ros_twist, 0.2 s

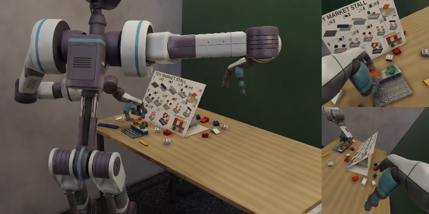R 424 -593 272, -10 8 -99, 78 63 -3, 119, tips 21 -14 152, 30 130 154, 6 130 155. L 457 -82 53, -17 -15 -97, -71 71 1, 13, tips 25 -34 134, 26 -79 136, 9 -56 79. Base. Camera -1552 -538 826, 94 15 -32, 16 -99 0

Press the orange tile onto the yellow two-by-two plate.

right_twist: {linear: {x: 0.000, y: 0.000, z: 0.000}, angular: {x: 0.00, y: 0.00, z: 0.00}}
right_gripper: {position: 0.119}
right_thumb: {thumb_x: 0.000, thumb_y: 0.000, thumb_z: 0.000}
right_index: {index_x: 0.000, index_y: 0.000, index_z: 0.000}
right_middle: {middle_x: 0.000, middle_y: 0.000, middle_z: 0.000}
left_twist: {linear: {x: 0.000, y: 0.000, z: 0.000}, angular: {x: 0.00, y: 0.00, z: 0.00}}
left_gripper: {position: 0.000}
left_thumb: {thumb_x: 0.000, thumb_y: 0.000, thumb_z: 0.000}
left_index: {index_x: 0.000, index_y: 0.000, index_z: 0.000}
left_middle: {middle_x: 0.000, middle_y: 0.000, middle_z: 0.000}
cmd_vel: {linear: {x: 0.000, y: 0.000}, angular: {z: 0.00}}
